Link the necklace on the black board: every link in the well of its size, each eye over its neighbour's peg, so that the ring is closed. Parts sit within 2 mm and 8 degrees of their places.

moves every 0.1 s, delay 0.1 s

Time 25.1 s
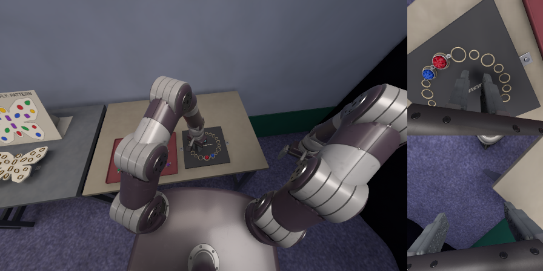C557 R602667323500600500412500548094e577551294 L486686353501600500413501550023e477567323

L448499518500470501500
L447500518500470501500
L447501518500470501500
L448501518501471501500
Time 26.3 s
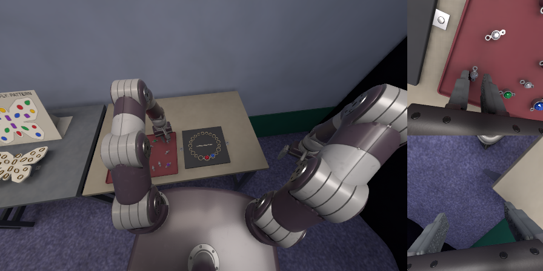C557 R602667323500600500412500548094e578551294 L441691369500600500407500463023e445575333

L500504500500498500500
L501509500500496500500
L501510500
L500508500501499500500
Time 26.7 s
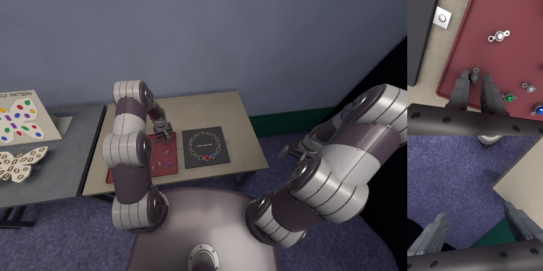C557 R602667323500600500412500548094e578551294 L441694369500600499408500460023e445576334

L499504499
L499502498
hold
hold
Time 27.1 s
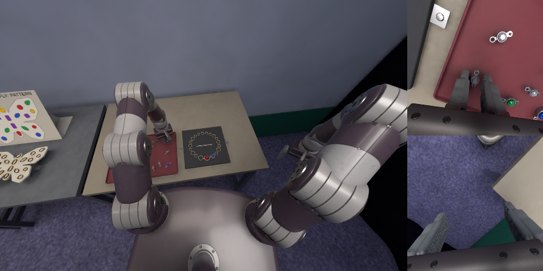C557 R602667323500600500412500548094e577551294 L441696369500600500409500460023e445578335

L500499500500500500488
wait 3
L500499499500500500497
hold
hold
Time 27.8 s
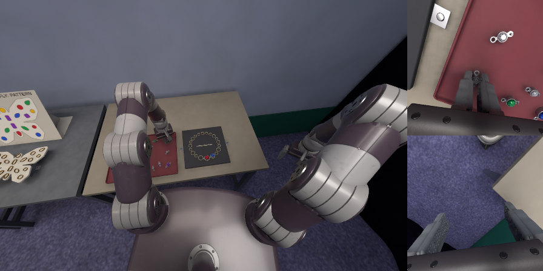C557 R602667323500600500412500548094e577551294 L441696369500600500409500460013e445578335

L499491499
L500483499
L507481497500503500500
L515484495500507500496
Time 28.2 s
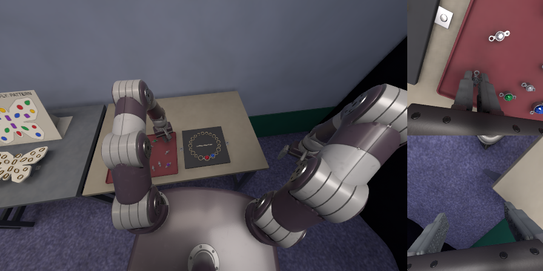C557 R602667323500600500412500548094e578551294 L442691369500600500408500460013e446575333

L527488492500511500500
L538491488500516500500
L547494486500520499500
L553497484499522499500
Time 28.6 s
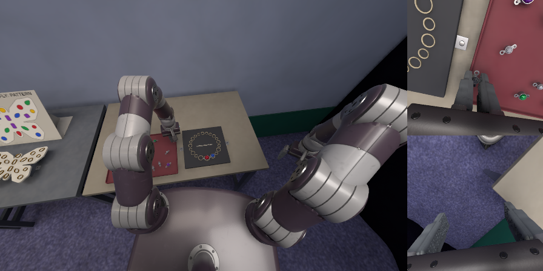C557 R602667323500600500412500548094e578551294 L455686366499600501402499479013e453570330

Re500500499 L555499483499523499500e537496496
L556499483500524499500
L556499484500524499500
L555500484499523499500
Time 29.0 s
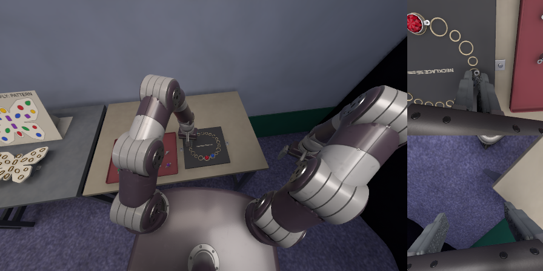C557 R602668323500600500412500548094e577552294 L479687359499600501401499514013e469568327

L556500483499523499500
L555501483500523499500
L549502485500521499500
L542504487500518499500
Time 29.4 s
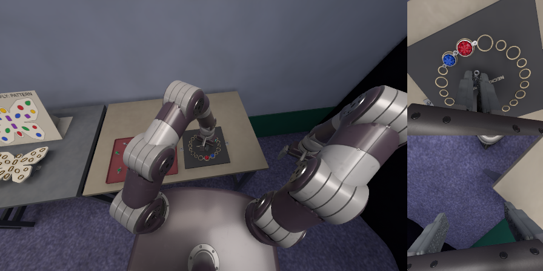C557 R602668323500600500412500548094e577552294 L504687353499600500412499547013e485570322

L531506491500513498500
L520507494500509499500
L510505496499505499500
hold
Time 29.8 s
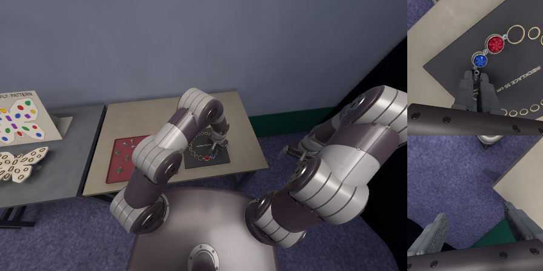C557 R602668323500600500412500548094e577552294 L516690349499600500421499562013e494573319

hold
hold
hold
L498504499
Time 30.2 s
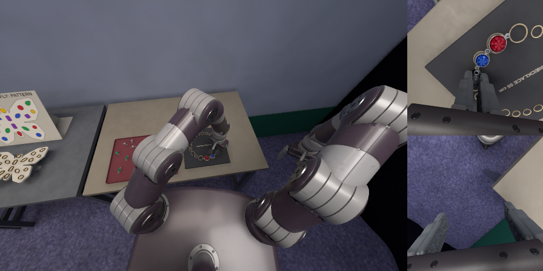C557 R602668323500600500412500548094e577552294 L516690349500600500422500562013e494574319

L498509499501501500500
L499509499
L499506499
L499504499
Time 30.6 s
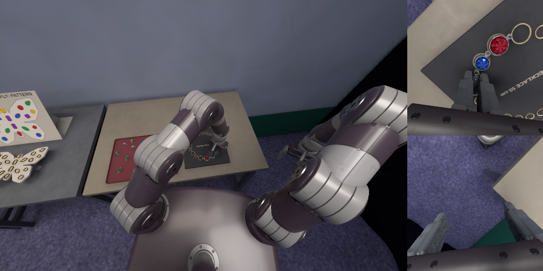C557 R602668323500600500412500548094e577552294 L516693349500600500422500563013e495576320

L499502500
hold
L499500499500500500514
L499500499500500500507
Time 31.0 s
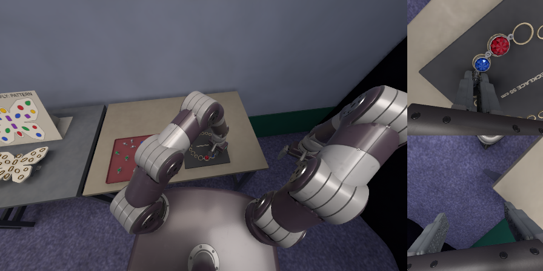C557 R602668323500600500412500548094e577552294 L516694349500600500422500563013e495577321

hold
hold
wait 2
L499491499
L498483499
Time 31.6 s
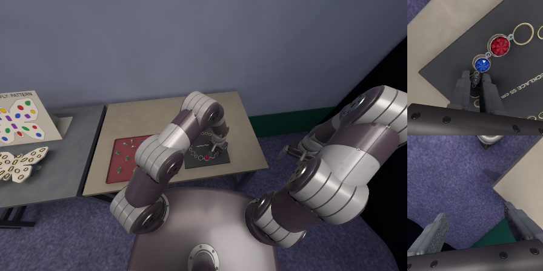C557 R602668323500600500412500548094e577552294 L516695349500600500422500563020e495577321

L491483500
L481488500500500500510
L467492501
L454494500
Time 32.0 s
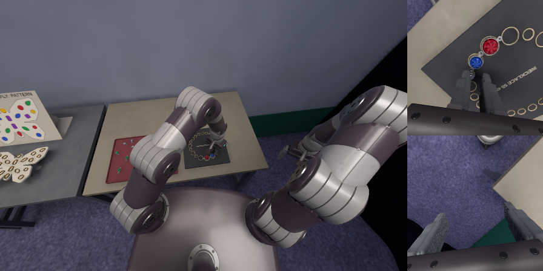C557 R602668323500600500412500548094e577552294 L512688350500600501422500563022e491572320

L444496496499501500500
L439497492
L436498487
L438499483
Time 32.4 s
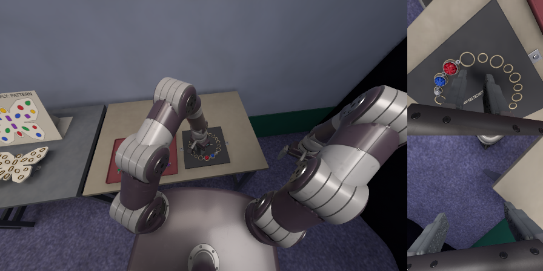C557 R602668323500600500412500548094e577552294 L489687348501600500423501564030e478566322

L439500479
L441501475
L446504474500501501500
L455506475
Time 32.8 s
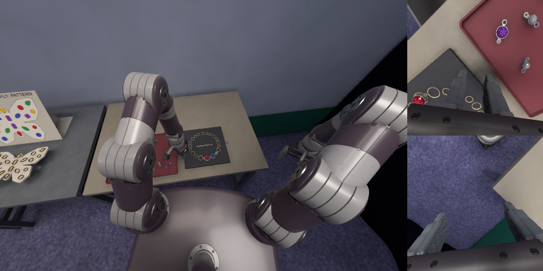C557 R602668323500600500412500548094e577552294 L463687340501600500423500564030e461562322

L468509480
L480510486
L490506493
L497500499500500500500
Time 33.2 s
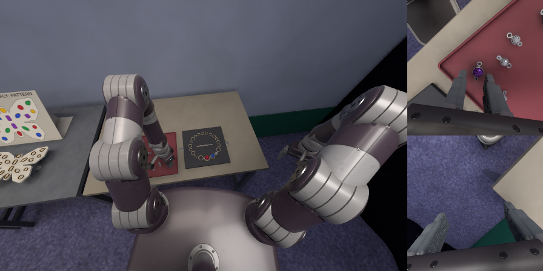C557 R602668323500600500412500548094e578552294 L448691331500600500423500564030e449565323

hold
hold
L500504501
L499509502500499500500
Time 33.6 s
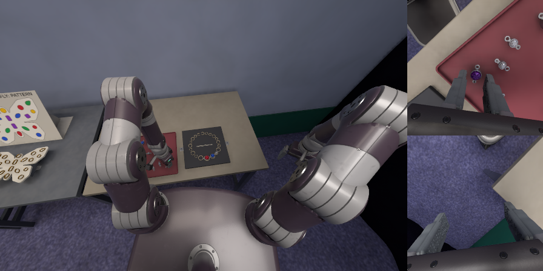C557 R602668323500600500412500548094e577552294 L448691331500600500423500564030e449565322

L499510501e499510509
Re501499501 L500509500e500508510
Re500500499 L500506500e500506508
L499502499e500503504
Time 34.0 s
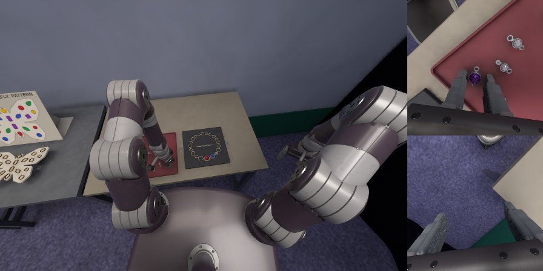C557 R602669323500600500412500548094e578553294 L448697331500600500423500564030e448570326

L499500498
hold
hold
L500499500500500500488
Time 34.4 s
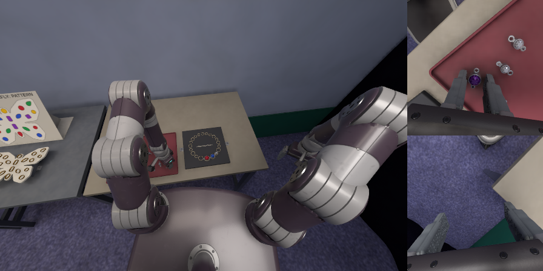C557 R602669323500600500412500548094e578553294 L448697331500600500423500564030e448571327

hold
hold
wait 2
L499500499500500500497
hold
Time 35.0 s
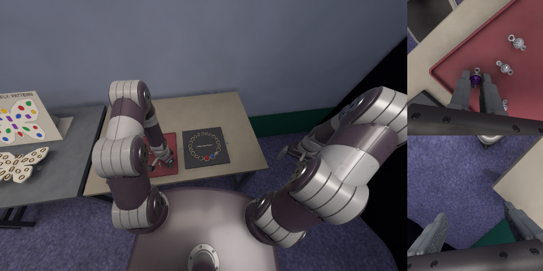C557 R602669323500600500412500548094e578553294 L448697331500600500423500564020e448571327

L500499499
hold
L500498499
L499491499
L500484500
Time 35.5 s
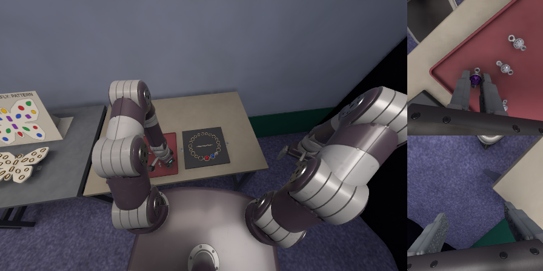C557 R602669323500600500412500548094e578553294 L448697331500600500423500564020e448571327

L506482502500499500500
L514484506500498500496
L524488512500497500500
L534491516500495500500
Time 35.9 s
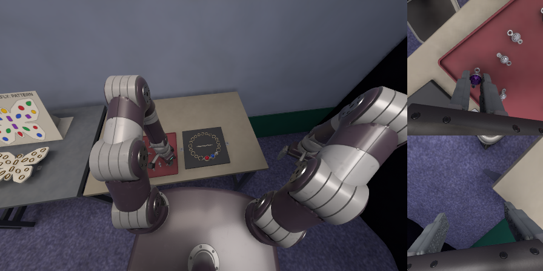C557 R602669323500600500412500548094e578553294 L451690333500600500422500562020e451564323

L544494519500494500505
L550497521500493500500
L553499520500493499500
L554499519501493499500
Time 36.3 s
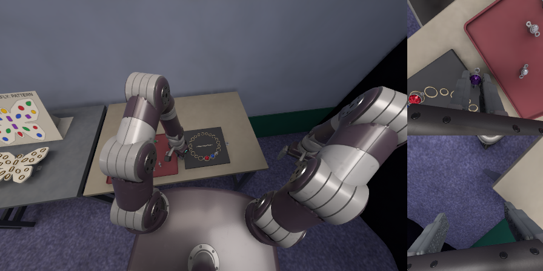C557 R602669323500600500412500548094e577553294 L469688341499600500417499555020e466563323

L553499518501493499500
L554500516500493499500
L554501515500493499500
L554501514501492499500
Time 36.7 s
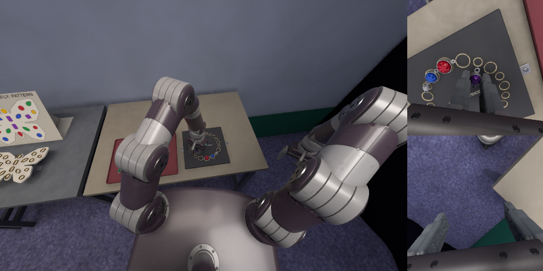C557 R602669323500600500412500548094e577553294 L492688349499600500411499546020e480568322

L549502511501493498500
L543504508500495498500
L531506506500496499500
L520507504501497499500
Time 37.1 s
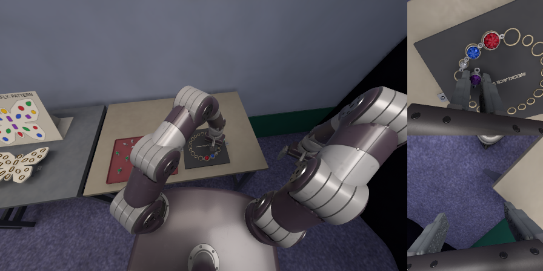C557 R602669323500600500412500548094e577553294 L514689355499600500407500537020e492574322

L510504501
hold
hold
hold
